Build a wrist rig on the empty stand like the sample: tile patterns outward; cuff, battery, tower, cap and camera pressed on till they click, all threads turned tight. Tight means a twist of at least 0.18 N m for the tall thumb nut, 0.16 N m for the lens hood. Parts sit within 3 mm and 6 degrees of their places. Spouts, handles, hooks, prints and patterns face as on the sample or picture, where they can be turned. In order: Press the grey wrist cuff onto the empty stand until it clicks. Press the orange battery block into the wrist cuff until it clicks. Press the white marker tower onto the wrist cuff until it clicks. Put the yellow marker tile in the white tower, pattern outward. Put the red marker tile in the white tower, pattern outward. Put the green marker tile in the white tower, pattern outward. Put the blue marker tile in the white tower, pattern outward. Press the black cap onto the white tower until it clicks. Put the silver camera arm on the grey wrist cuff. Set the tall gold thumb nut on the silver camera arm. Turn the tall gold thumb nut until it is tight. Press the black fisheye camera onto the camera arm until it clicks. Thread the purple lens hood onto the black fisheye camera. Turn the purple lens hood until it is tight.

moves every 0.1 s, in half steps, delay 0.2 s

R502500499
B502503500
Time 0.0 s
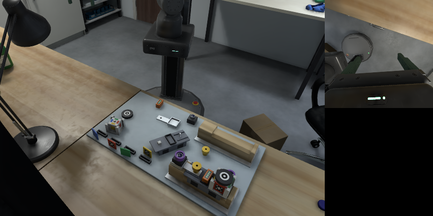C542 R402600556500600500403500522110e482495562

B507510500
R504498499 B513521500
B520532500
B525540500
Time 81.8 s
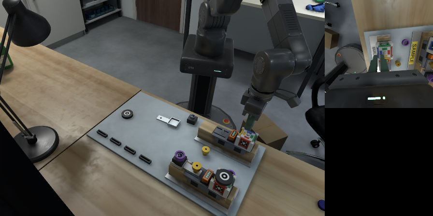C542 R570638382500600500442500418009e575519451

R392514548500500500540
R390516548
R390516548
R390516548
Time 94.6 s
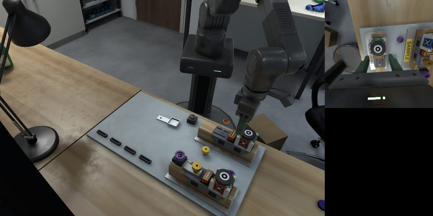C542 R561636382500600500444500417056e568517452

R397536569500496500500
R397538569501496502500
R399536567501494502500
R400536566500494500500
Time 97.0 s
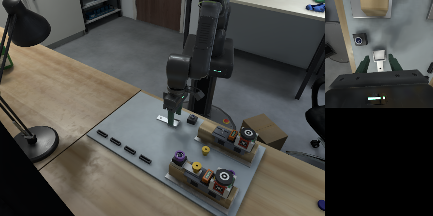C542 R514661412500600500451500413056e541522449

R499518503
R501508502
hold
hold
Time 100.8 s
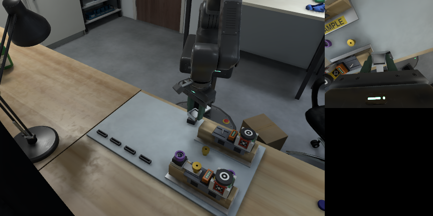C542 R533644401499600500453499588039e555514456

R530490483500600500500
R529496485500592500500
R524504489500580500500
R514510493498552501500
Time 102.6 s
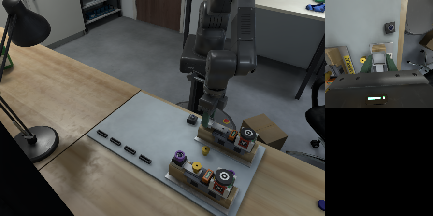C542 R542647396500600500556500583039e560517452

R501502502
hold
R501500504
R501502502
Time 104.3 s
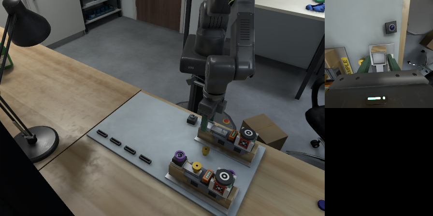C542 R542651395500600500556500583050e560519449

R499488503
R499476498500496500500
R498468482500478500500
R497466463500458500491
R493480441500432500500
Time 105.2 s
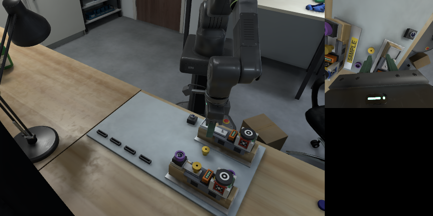C542 R541647379500600501499499600041e559524444

R497534491500486500500
R499518498
hold
hold
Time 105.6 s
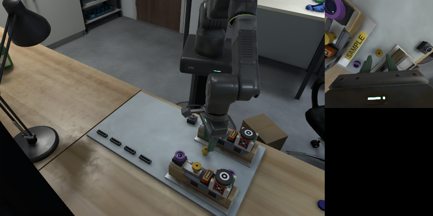C542 R540655376500600501482499598041e559531438

hold
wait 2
R499506503
R497516503
R495526504
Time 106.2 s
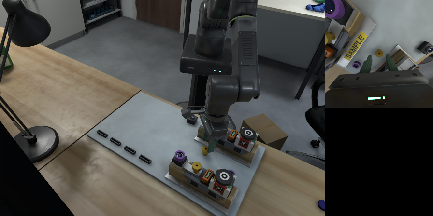C542 R540655376500600500483500598041e559531438

R497532503
R499528503
R501516502
R501506502
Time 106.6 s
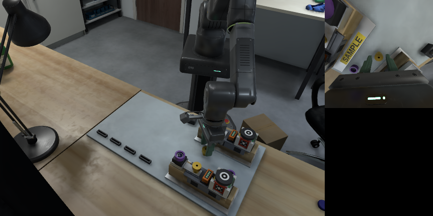C542 R539661376500600501483499598041e558534436

hold
hold
R499498503498500501496
hold
hold
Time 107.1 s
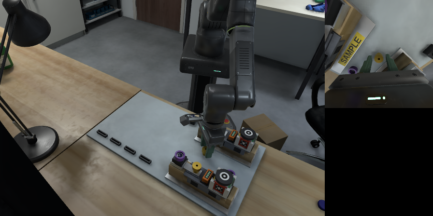C542 R539662376500600501483499598041e558535435

hold
R500498500500500500496
hold
R501500502500500500496
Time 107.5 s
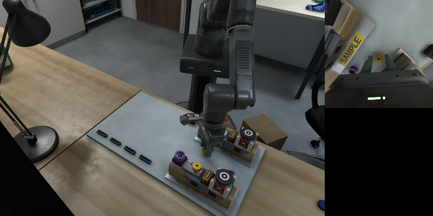C542 R539662376500600500483500598033e558535435

hold
R499498503500500500496
hold
R501498502500500500496
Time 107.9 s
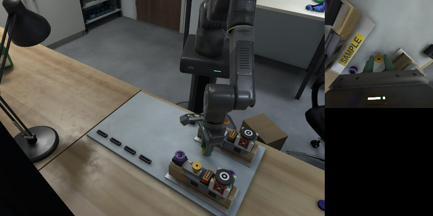C542 R539662376499600500483500598026e558535435

hold
hold
hold
hold
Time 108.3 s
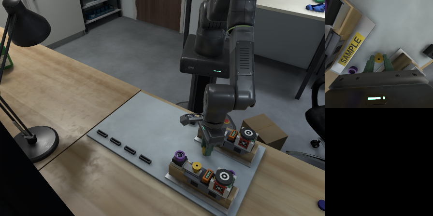C542 R540662376499600500483500598026e558535435

R498498501
hold
R499498503
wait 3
R499486503
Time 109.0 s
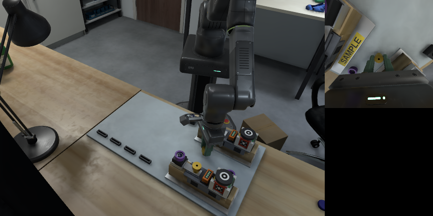C542 R539662376499600500483500598026e558535435

R499472503
R501452502500498500500
R503438501500492500500
R503440503500472500500
R505452507500448500500
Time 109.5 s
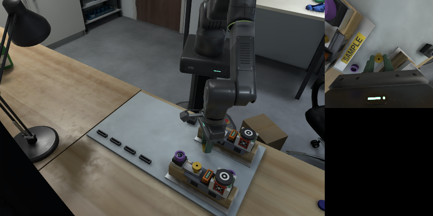C542 R539657376499600500482500598026e558531438

R509466507500424500500
R512474510502406499500
R512478510502400499500
R510480511500398500500
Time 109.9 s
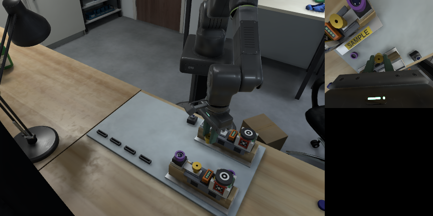C542 R541646377499600500441500580026e560524444

R510484511500398500500
R510486511500396500500
R512488510500396500500
R512488510500398500500
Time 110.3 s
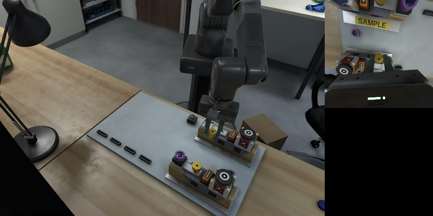C542 R543642379499600500401499517026e561522446

R512488510502398499500
R510488511502396499500
R510490511500396500500
R510490511500398500500
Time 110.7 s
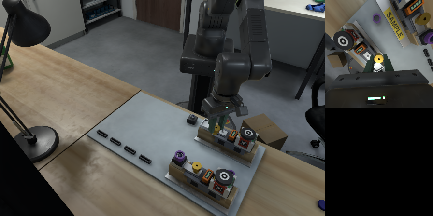C542 R546640381500600501418500443026e562520449

R512490510500398500500
R513492512499396498500
R513494512499396498500
R510496511500396500500
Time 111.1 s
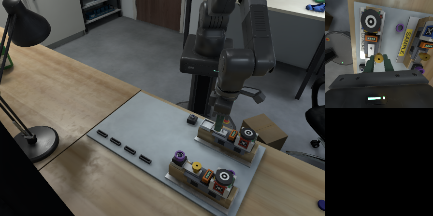C542 R548638383500600500480500402026e564518451

R510496511500398500500
R510496511500398500500
R512496510500396500500
R512498510500398500500
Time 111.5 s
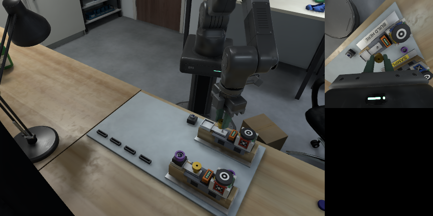C542 R551638385500600500554500416026e565516452

R510502509500408500500
R507508508500424500500
R505512507499450498500
R502510506499474498500
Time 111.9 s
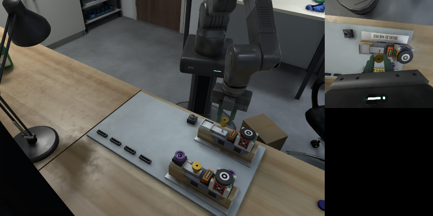C542 R553638387499600500596501472026e566516453

R501506502
hold
hold
hold
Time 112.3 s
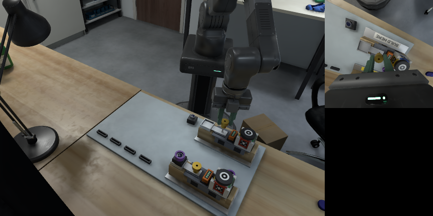C542 R554641387500600500599500489026e566517452

R499502503
R498508501
R500512500
R500512500
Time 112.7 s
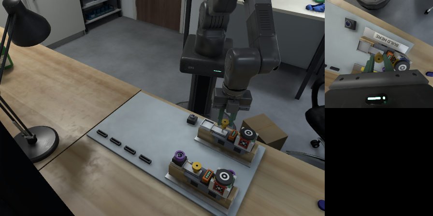C542 R554641387500600500599500489026e566517451

R501508502
hold
R499500503
R498500501
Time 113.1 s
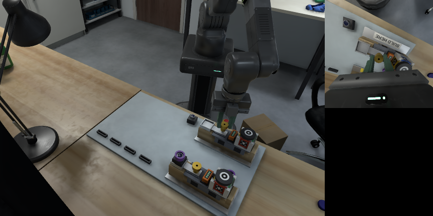C542 R554644387500600500599500489026e566518450

hold
R503498501
R501500502
hold
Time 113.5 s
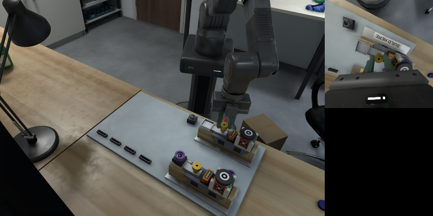C542 R554644387500600500599500489026e566518450

R499504503
R499508503
hold
hold
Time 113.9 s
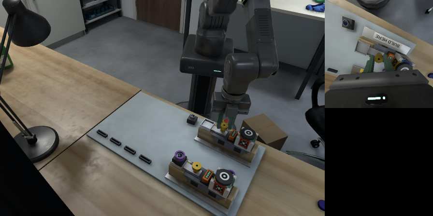C542 R554645387500600500599500489026e566519449

R501500502500522500507
R501500502500550500500
R501500502500580500500
R499500503500602500500
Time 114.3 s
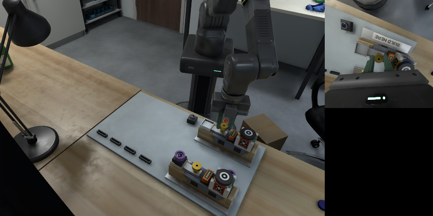C542 R554645387500600500596500472026e566519449

R499500503500612500500
R499500503500614500500
R499500503500614500500
R499500503500614500500
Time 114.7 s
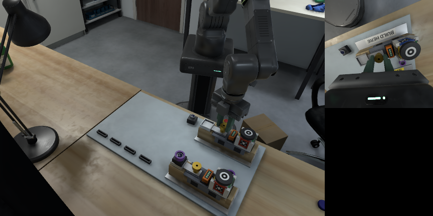C542 R554645387500600500547500412026e566519449

R501500502500614500500
R501500502500614500500
R501500502500614500500
R501500502500614500500
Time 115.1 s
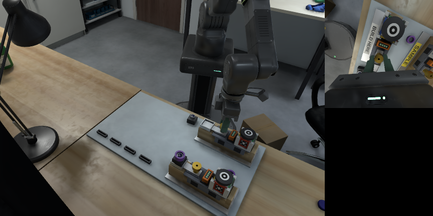C542 R554645387500600500464500407026e566519449

R501500502500614500500
R501500502500614500500
R501500502500614500500
R501500502500614500500
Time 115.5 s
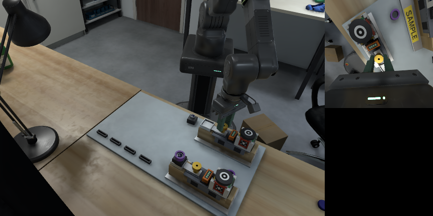C542 R554645387500600500406500465026e566519449

R501500502500614500500
R501500502500614500500
R501500502500612500500
R501500502500612500500
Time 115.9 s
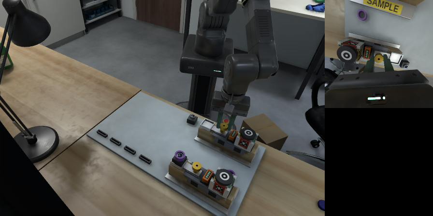C542 R554645387500600500407500538026e566519449

R501500502500614500500
R501500502500614500500
R501500502500614500500
R501500502500614500500
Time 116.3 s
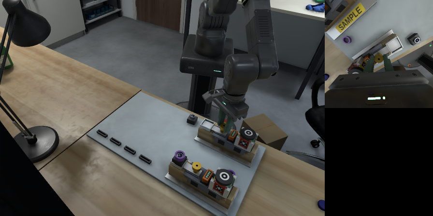C542 R554645387500600500477500597026e566519449

R501500502500614500500
R500500500500614500500
R500500500500614500500
R500500500500610500500
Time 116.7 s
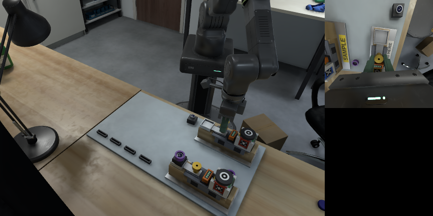C542 R554645387500600500549500587026e567519449

R500500500500590500500
R501500502498566501500
R501500502498536501500
R501500502500512500500
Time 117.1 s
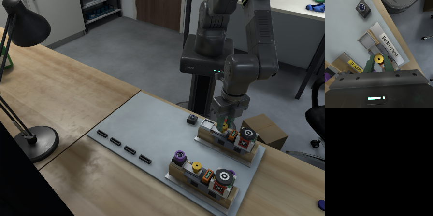C542 R554645387500600500596500528026e566519449

hold
hold
R501500502500500500510
R501500502500500500509
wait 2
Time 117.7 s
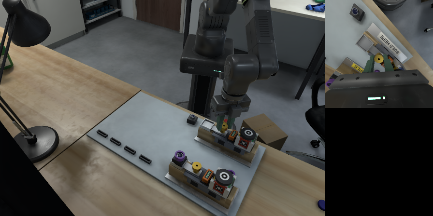C542 R554645387500600500597500522026e566519449

hold
hold
R498498501500488500500
R498498501500464500500
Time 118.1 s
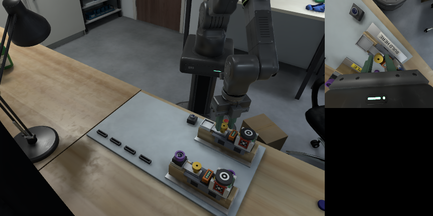C542 R554646387500600500597500522035e567519449

R499498503500436500500
R501498502500408500500
R501496502500392500500
R501498502500388500500
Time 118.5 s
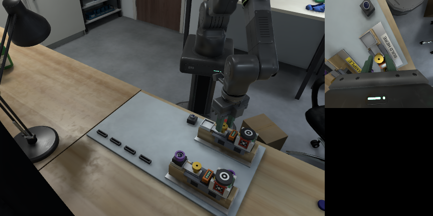C542 R554645387500600500578500563035e567519449

R499498504499386498500
R499498503500386500500
R499498503500386500500
R501500502500386500500
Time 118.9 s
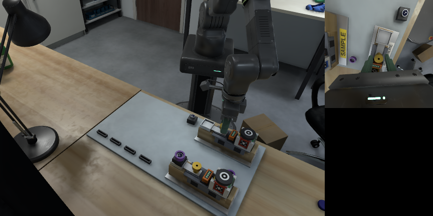C542 R554645387500600500505500600035e567519449

R499500503500386500500
R499498503500386500500
R499498503502386499500
R499498503502386499500
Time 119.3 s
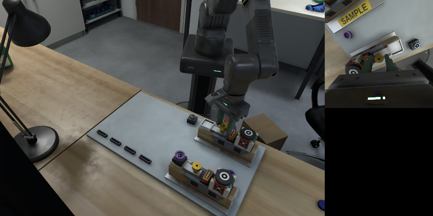C542 R554645387500600500436500577035e567519449

R499500503500386500500
R499498503500386500500
R499498503500386500500
R498498501500386500500
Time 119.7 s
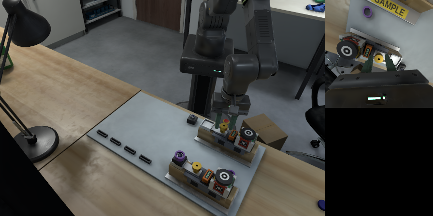C542 R554645387500600500400500492035e566519449

R498498501500386500500
R500498500500386500500
R501500502500386500500
R501500502500386500500
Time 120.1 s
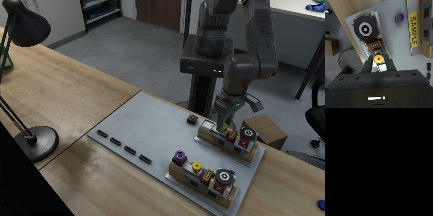C542 R554645387500600500432500426035e566519449

R499498503500388500500
R498498501500388500500
R500498500500386500500
R500498500500386500500
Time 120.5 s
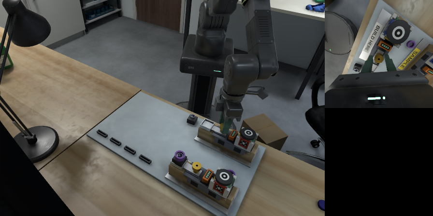C542 R554645387500600500521500402035e566519449

R501498502500386500500
R501498502500386500500
R501498502500398500500
R499500503500422500500
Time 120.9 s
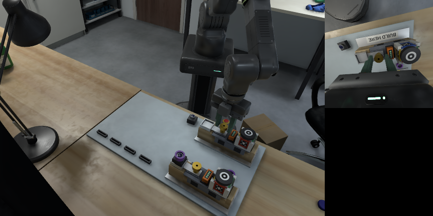C542 R554645387499600500587501451035e567519449

R499500503499450498497
R501498502499478498500
R500498500
hold
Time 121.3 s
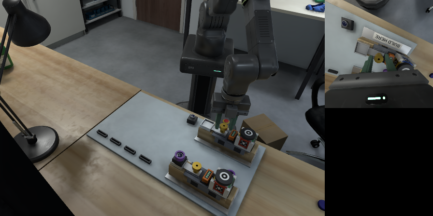C542 R554645387500600500599500489035e566519449

R499498503500500500497
R499498503
R499498503500500500497
hold
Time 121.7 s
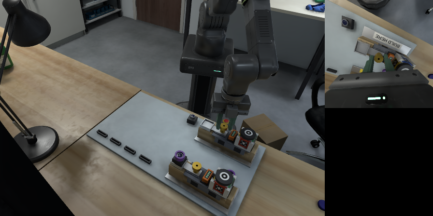C542 R554645387500600500599500490029e566519449

R501500502500500500497
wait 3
R501500502500524500500
R499500503500552500500
R499500503500580500500
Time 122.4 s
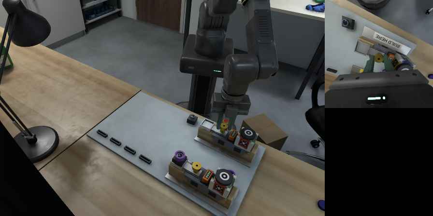C542 R554645387500600500599500488027e566519449

R499502503500602500500
R499502503500612500500
R501502502500614500500
R501502502500614500500
